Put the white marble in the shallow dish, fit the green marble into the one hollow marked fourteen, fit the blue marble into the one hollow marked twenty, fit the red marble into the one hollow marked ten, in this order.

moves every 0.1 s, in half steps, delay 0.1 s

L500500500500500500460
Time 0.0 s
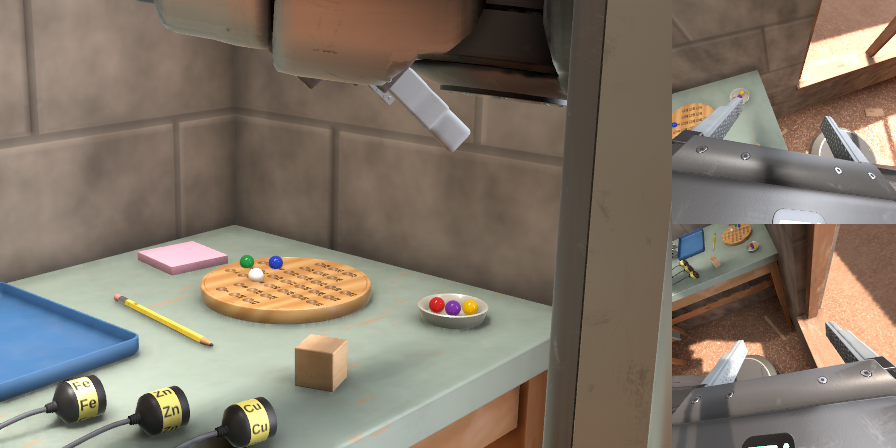C514 R644537400451565558577500564110e709508310 L516532446567567533533514407110e426490377

L496500505500498500460
L492500512498494499460
L486502527496486501460
L480502542496480501460
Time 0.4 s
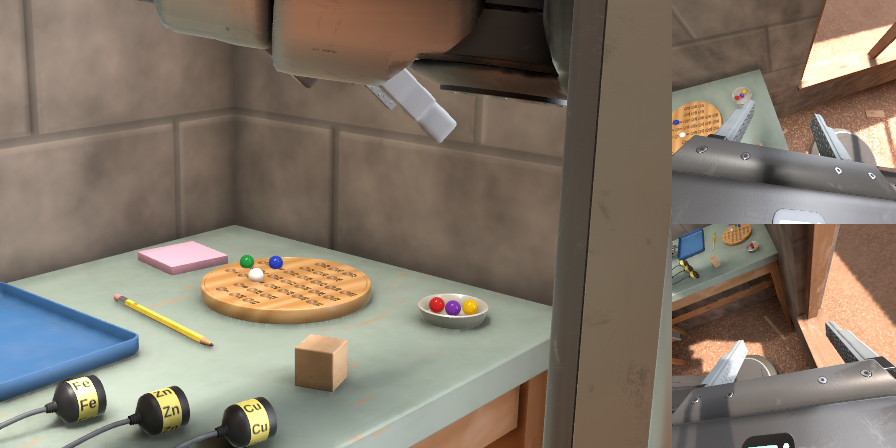C514 R644537400451565558577500564110e709508310 L514532448566567535536513408072e426490378

L473506555494474500466
L466510565491468502500
L462514570491464502500
L462516570491464502500
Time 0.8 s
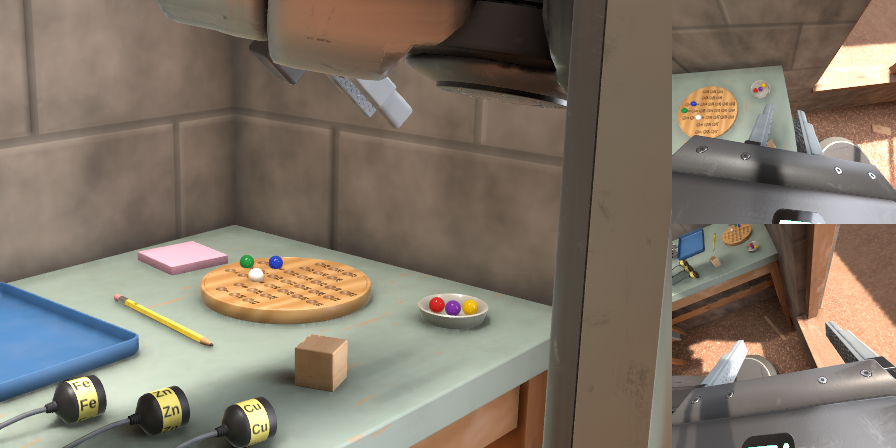C514 R644537400451565558577500564110e709508310 L508533460557570543554508416030e427488383

L463522569491462502500
L463524567491462502500
L463528567491464502500
L463530567491464502500e515508552
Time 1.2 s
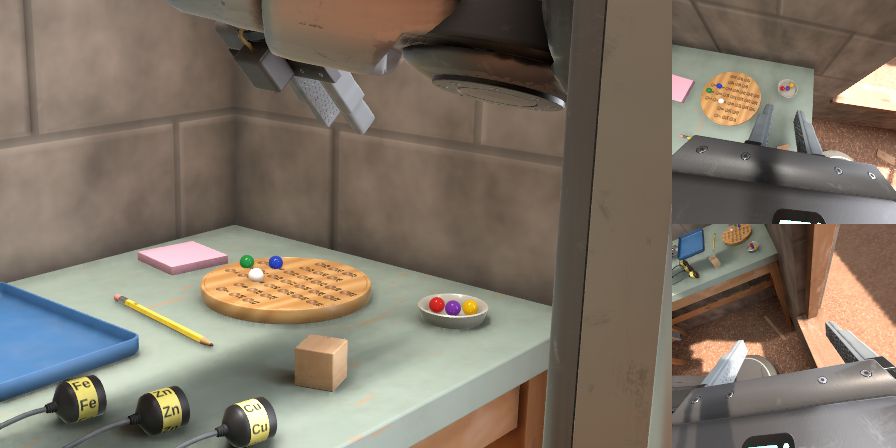C514 R644537400451565558577500564110e709508310 L500538475544573552574503433030e429486391

L464534565491464502500
L466536565491464502500
L466540563491464502500
L467542561493462502500
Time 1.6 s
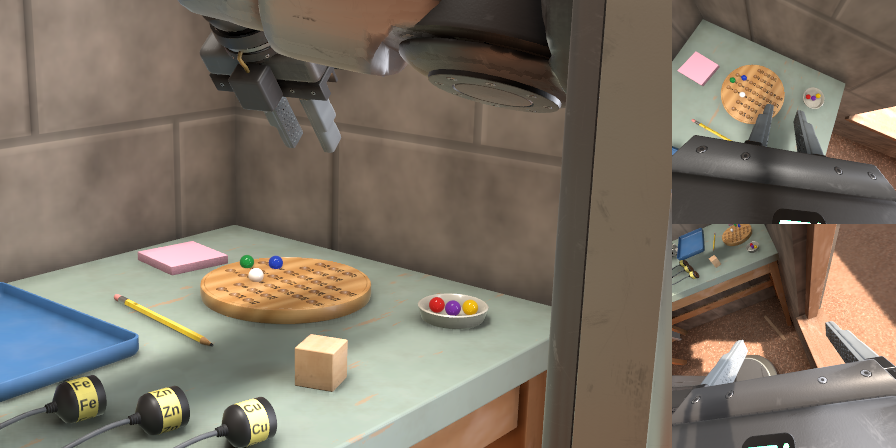C514 R644537400452565558577500564110e709508310 L493545489529578556589500454030e432488402

L468544557493464502500
L468546556491464502500
L469550554491464502500
L471554552491464502500
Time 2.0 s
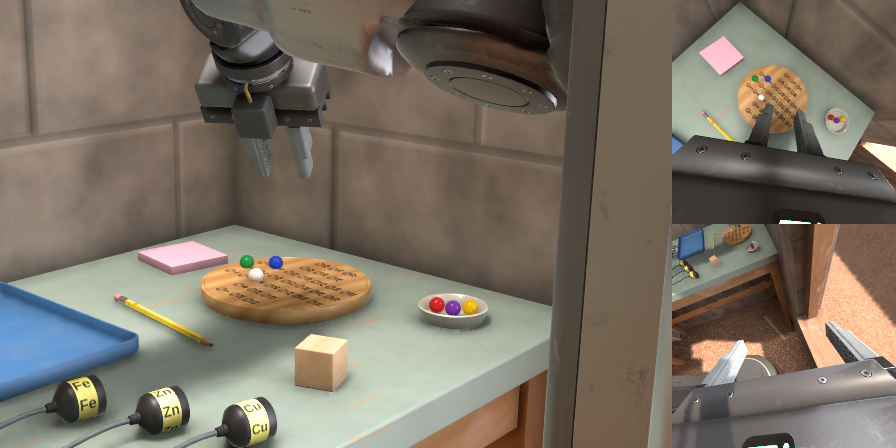C514 R644537400452565558577500564110e709508310 L485557503512582556598498482030e439492416

L472558548491464504500
L473560546491464504500
L477556537491466502500
L484552529494470500500
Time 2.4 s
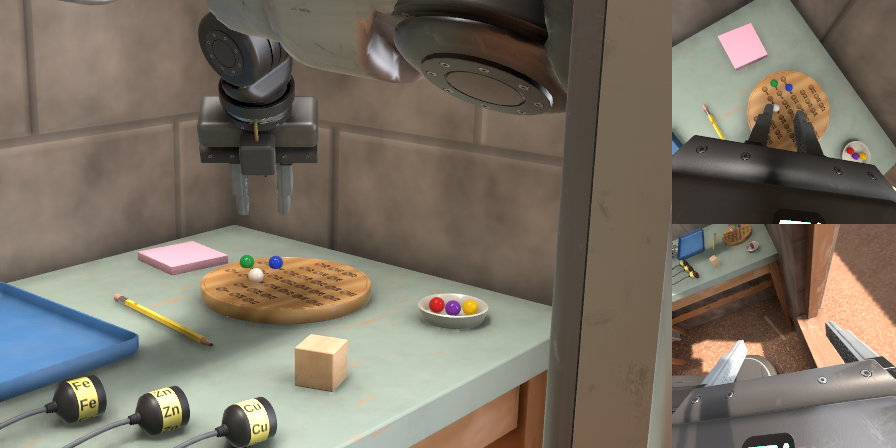C514 R644537401452565558577500564110e709508310 L480567511498585552600499504030e444497425

L488540520496478501500
L493526511498486501500
L496512505
hold
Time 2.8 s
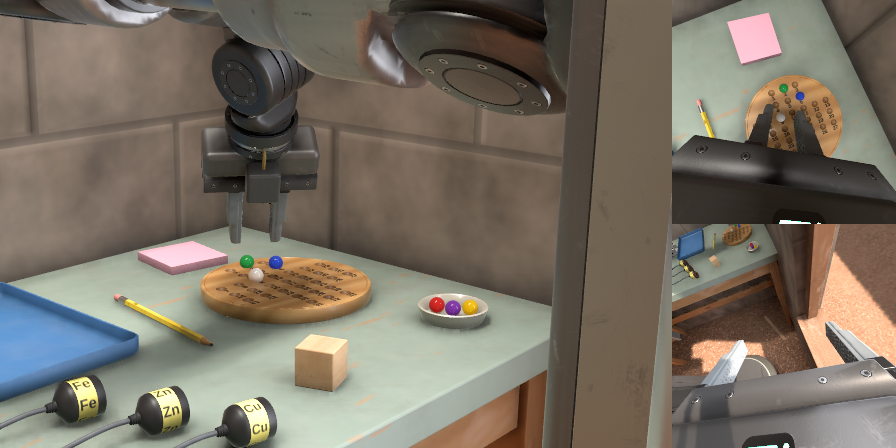C514 R644537401451565558577500564110e709508310 L477575515491587548598500519030e450501432

hold
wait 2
L500510500
L500522500500498500500
L500528500
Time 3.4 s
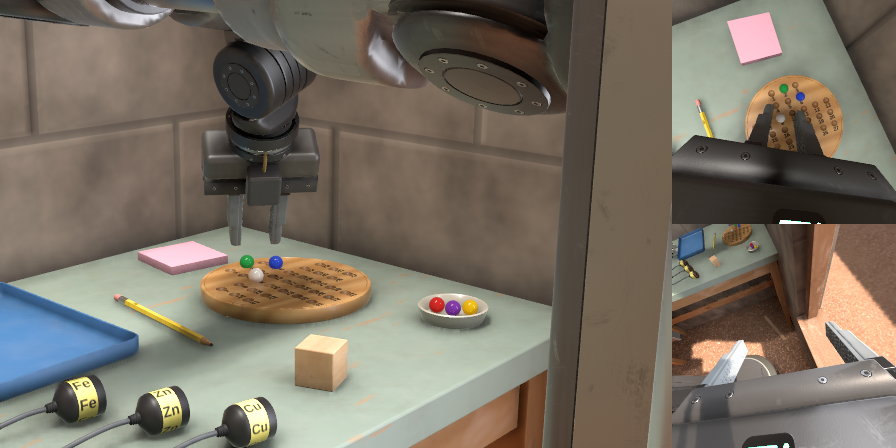C514 R644537400451565558577500564110e709508310 L477576515491587549598500519030e450502432

L500526500
L502524501
L501522498
L501518498
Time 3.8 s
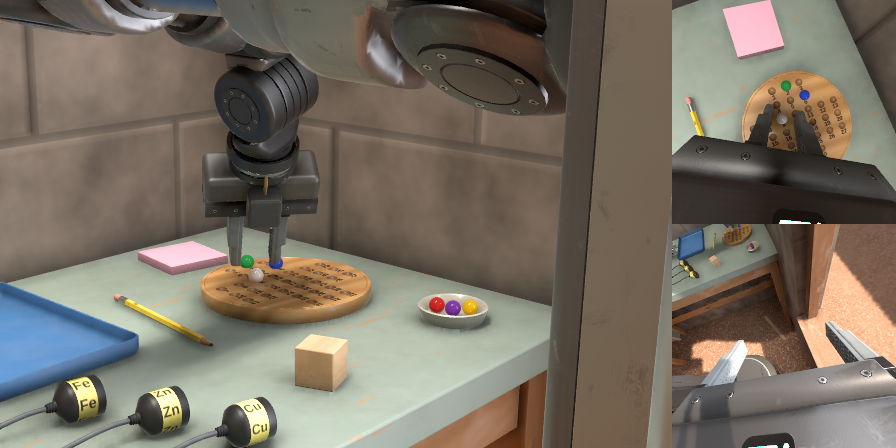C514 R644537401451565558577500564110e709508310 L477582515490587548598500520030e451503433

L500512500
hold
hold
L501500498499500502470
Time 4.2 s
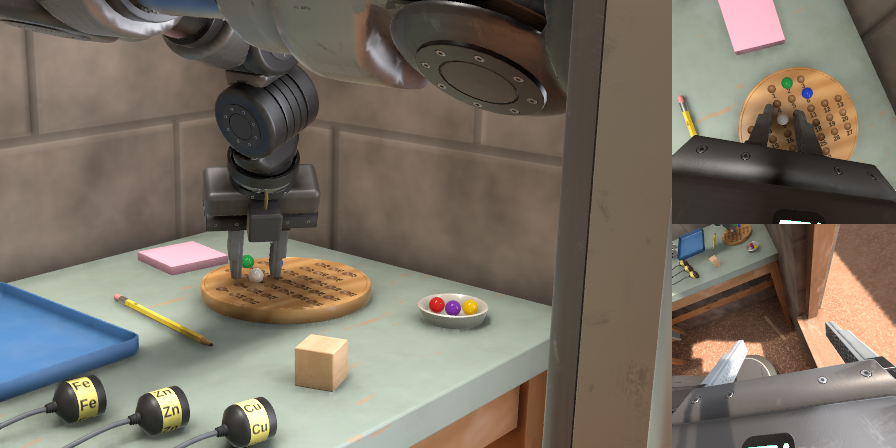C514 R644537401451565558577500564110e709508310 L477585515490587548598500520030e451504434

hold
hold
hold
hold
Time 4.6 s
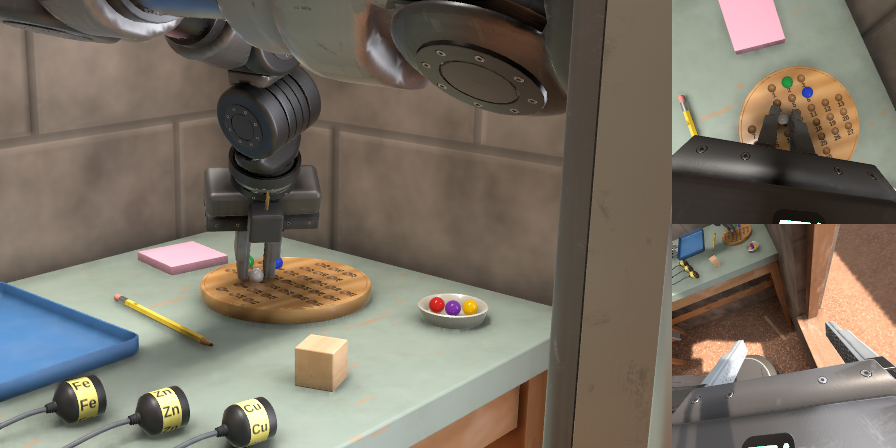C514 R644537400451565558577500564110e709508310 L477585515490587548598501520015e451504434

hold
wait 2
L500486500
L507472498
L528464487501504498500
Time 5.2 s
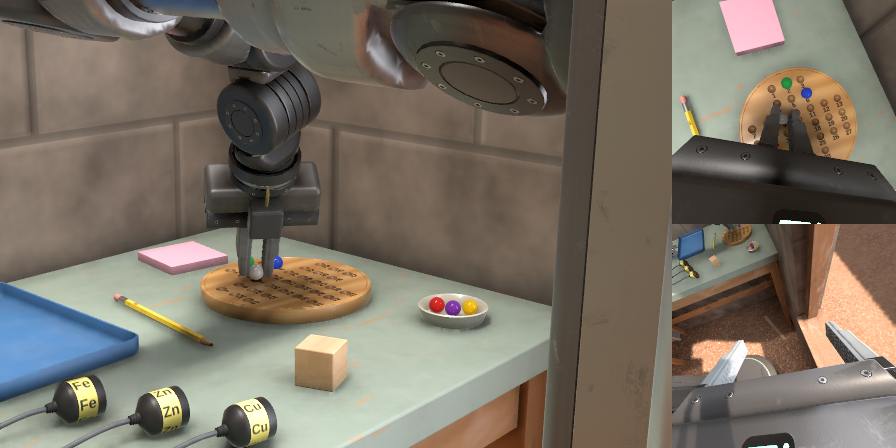C514 R644537401451565558577500564110e709508310 L478583515490587548598501520014e451504434

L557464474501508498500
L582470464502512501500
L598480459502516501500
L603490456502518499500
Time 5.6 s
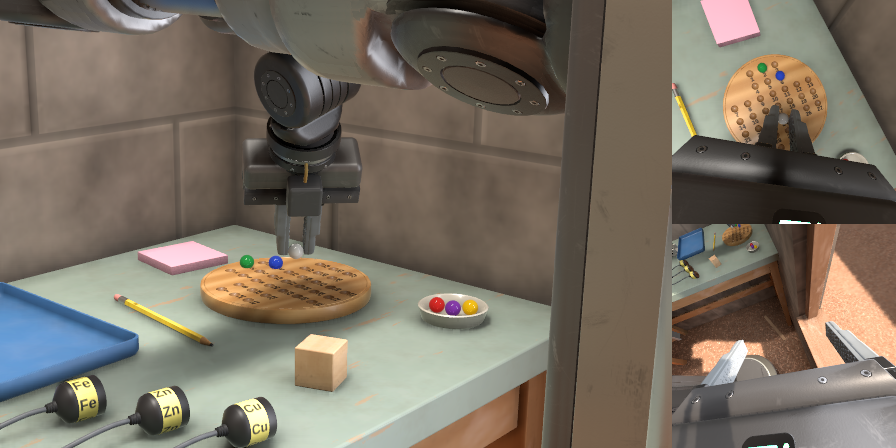C514 R644537400451565558577500564110e709508310 L494576508494586550599500511014e452504435

L606496454502518499500
L606504454502518501500
L605510456502516501500
L592516461502514499500e545524533
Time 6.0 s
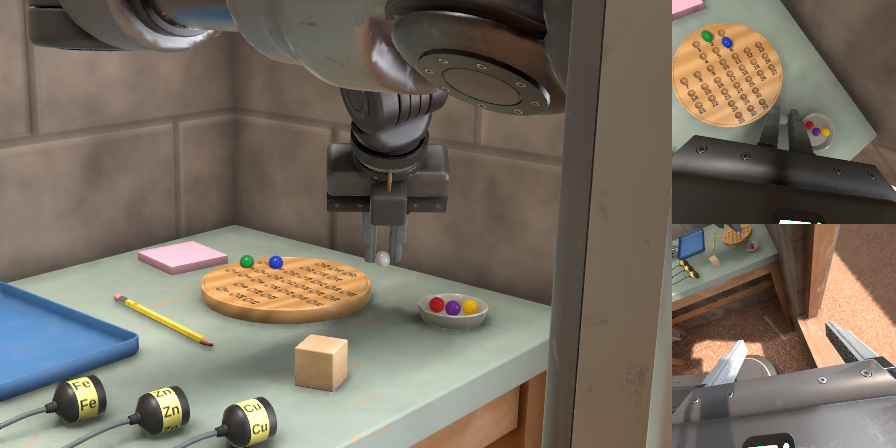C514 R644537400451565558577500564110e709508310 L513576500501585552600500500014e457507439

L573520468502510499500e540518528
L549516478
L528512487500504500500
L512506493
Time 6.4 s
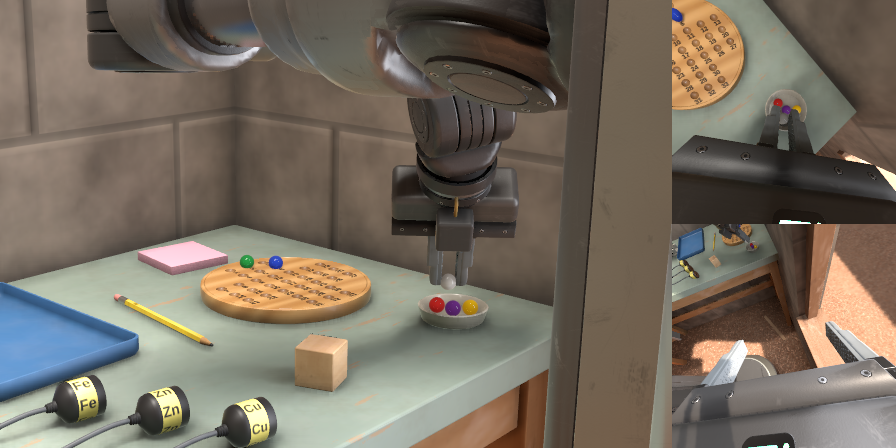C514 R644537400451565558577500564110e709508310 L527579494504584553600499494014e465512445

hold
hold
hold
hold
L500514500
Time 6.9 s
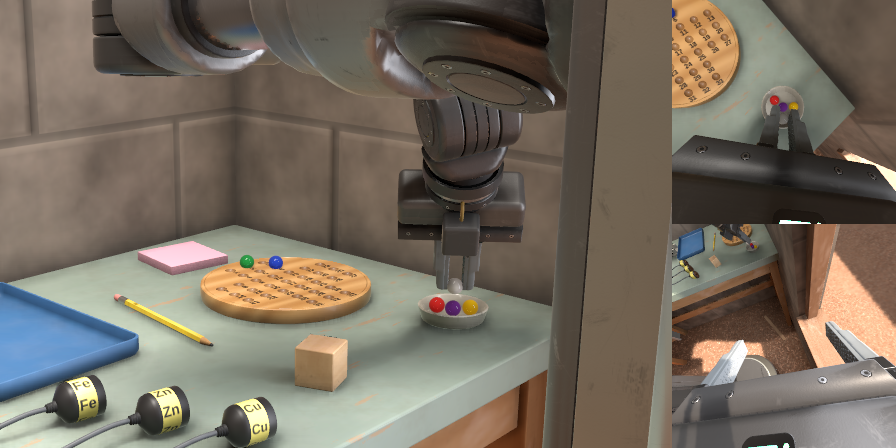C514 R644537400451565558577500564110e709508310 L528580494504585553600499493014e466512446

L500526500499498502500
L500530500
L500526500
L500518500
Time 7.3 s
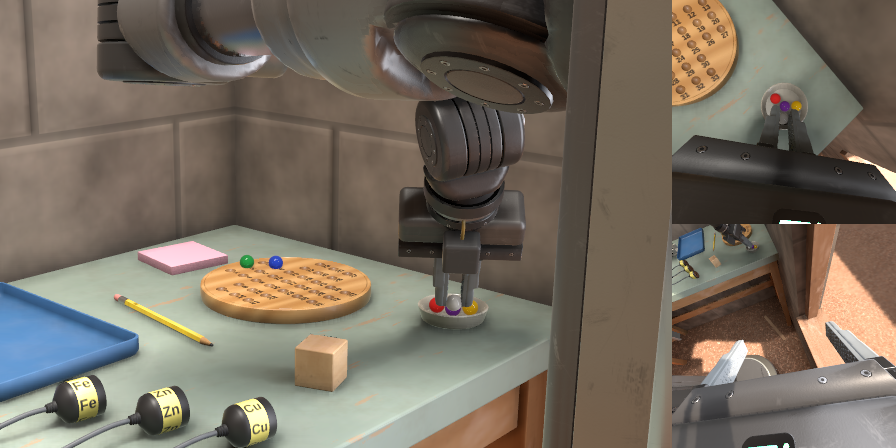C514 R644537401451565558577500564110e709508310 L528585494503585553600500494014e467514446

L501510498502500501510
L501504498500500500508
hold
L499500502500500500497
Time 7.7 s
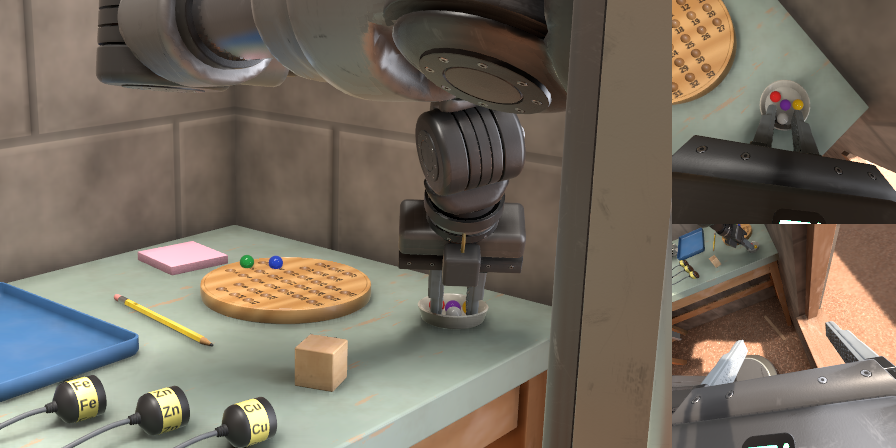C514 R644537400451565558577500564110e709508310 L528587494503585553600500494022e467515446

hold
hold
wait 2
L501486498
L496472501
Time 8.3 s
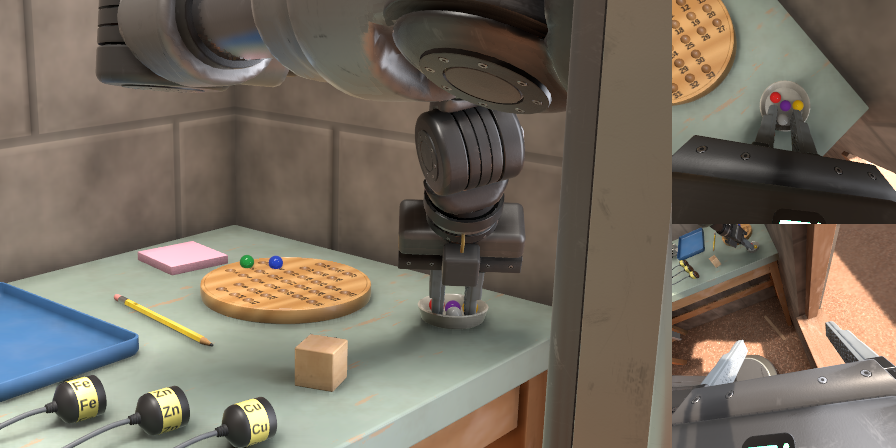C514 R644537400451565558577500564110e709508310 L528587494503585553600500494020e467515446

L482456512501496498500
L463448523500490500510
L436452538498482499500
L415464551498478499500
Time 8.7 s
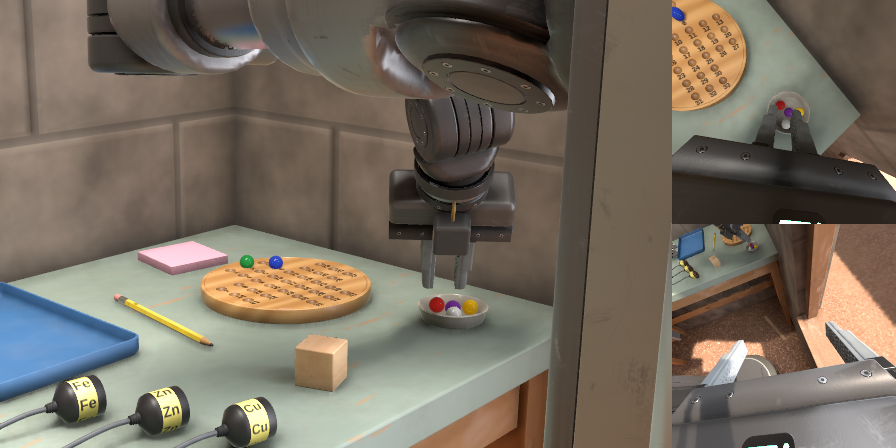C514 R644537400451565558577500564110e709508310 L524579496502584553600500497020e465512445

L405476559498474499500
L403486560500470500500
L403494560500468500500
L403500560498470499500
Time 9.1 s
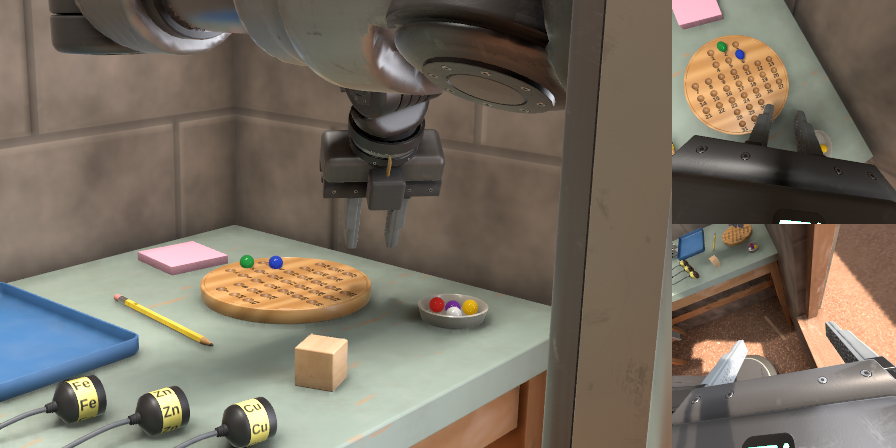C514 R644537400451565558577500564110e709508310 L505573508492585552599499516030e459507441

L403508558498472499500
L405514559500472500500
L417520552500478500500
L435522540500484500500
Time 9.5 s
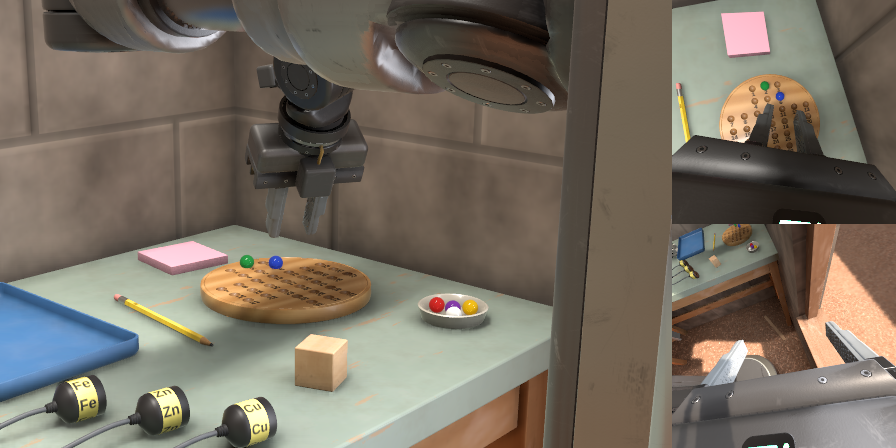C514 R644537400451565558577500564110e709508310 L484574520482586547593499536030e459507441

L455518527
L475512516501496502500
L490506506
hold
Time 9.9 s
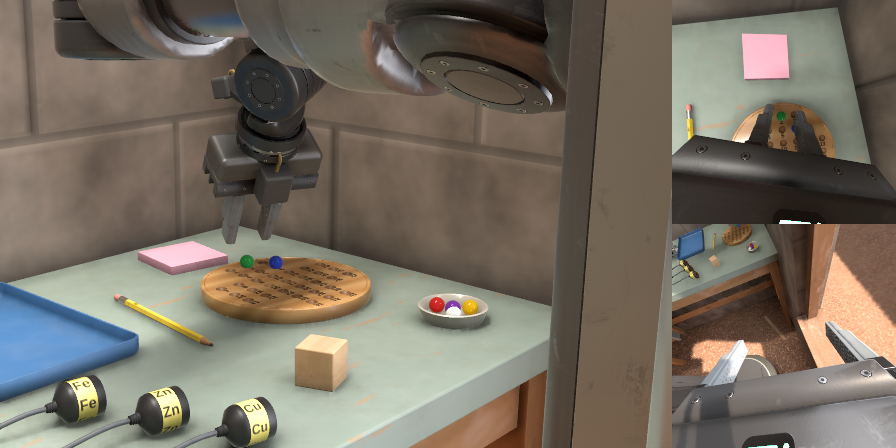C514 R644537401451565558577500564110e709508310 L474578527478586546590500544030e460509442

L500500500
hold
hold
hold
L502510501
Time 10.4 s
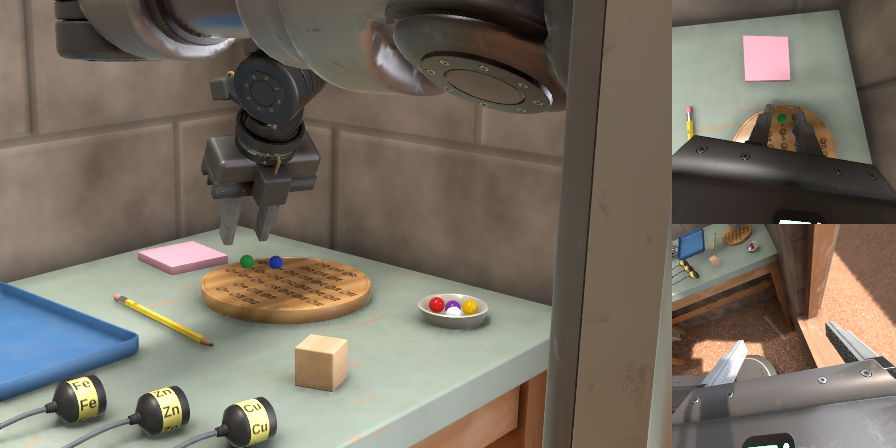C514 R644537400451565558577500564110e709508310 L473578527478586546590500544030e461509442

L503522503
L501526502
L500524500
L500516500
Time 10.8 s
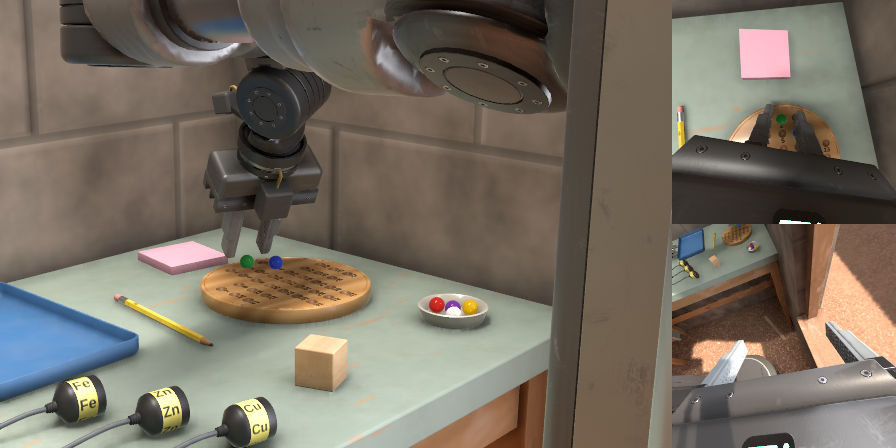C514 R644537401451565558577500564110e709508310 L474583527478586546590500544030e461510443

L501510498
L501506498
hold
hold
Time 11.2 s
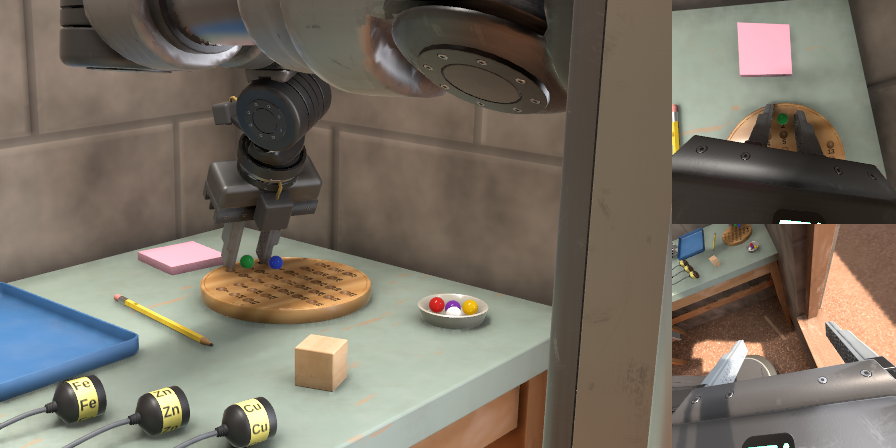C514 R644537400451565558577500564110e709508310 L474585527478586546590500544030e461511443

L500498500500500500470
hold
hold
hold
hold
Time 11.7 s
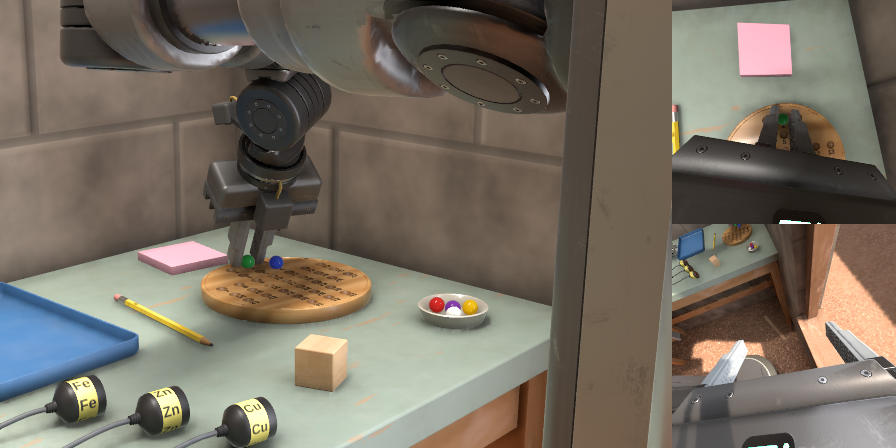C514 R644537400451565558577500564110e709508310 L474585527478586546590500544014e462511443

hold
L500500500
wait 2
L500490500
L501478496
L499464479498502499500
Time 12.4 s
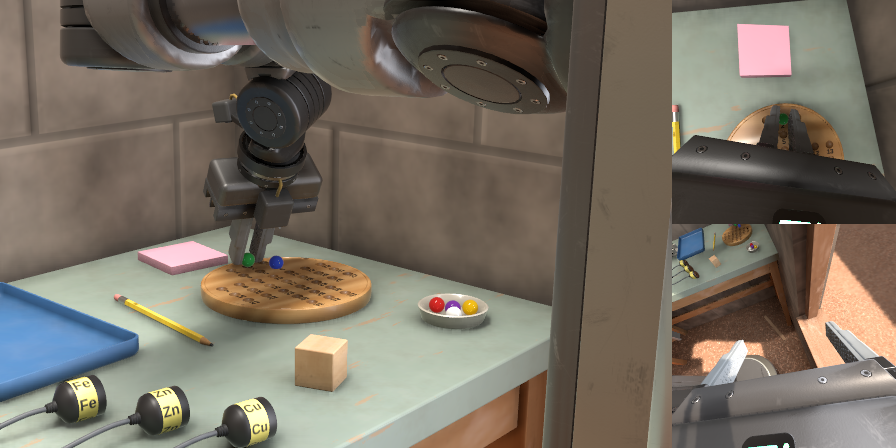C514 R644537401451565558577500564110e709508310 L474584527478586546590500544014e461511443

L497460458498506499500
L496468432497510497500
L494482415497512497500
L496498418496512499500
